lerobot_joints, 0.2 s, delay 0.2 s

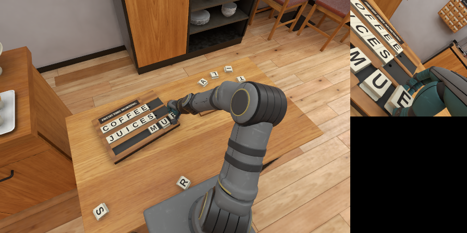R joints 46 40 33 114 23 -1 -59, 512 -73 55, 0 0 -100, 99 17 0, 31, tips 13 16 105, 20 59 106, 6 59 106. Torso joints 594. Base. Camera 62 129 794, 50 -23 -84, -42 -91 0
{"j1.pos": 46.2, "j2.pos": 39.9, "j3.pos": 33.2, "j4.pos": 114.5, "j5.pos": 23.3, "j6.pos": -1.1, "j7.pos": -58.6, "grip.pos": 38, "thumb_x.pos": 13.4, "thumb_y.pos": 15.6, "thumb_z.pos": 104.6, "index_x.pos": 19.9, "index_y.pos": 59.0, "index_z.pos": 105.5, "middle_x.pos": 5.8, "middle_y.pos": 59.1, "middle_z.pos": 105.6, "t1.pos": 593.8, "forward.pos": 0.0, "left.pos": 0.0, "turn_left.pos": 0.0}

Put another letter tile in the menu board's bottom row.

{"j1.pos": 45.1, "j2.pos": 40.2, "j3.pos": 33.0, "j4.pos": 114.3, "j5.pos": 23.5, "j6.pos": -1.9, "j7.pos": -58.4, "grip.pos": 20, "thumb_x.pos": 14.8, "thumb_y.pos": 32.9, "thumb_z.pos": 101.3, "index_x.pos": 18.8, "index_y.pos": 49.7, "index_z.pos": 103.5, "middle_x.pos": 5.4, "middle_y.pos": 51.0, "middle_z.pos": 103.2, "t1.pos": 593.8, "forward.pos": 0.2, "left.pos": 0.2, "turn_left.pos": 0.0}
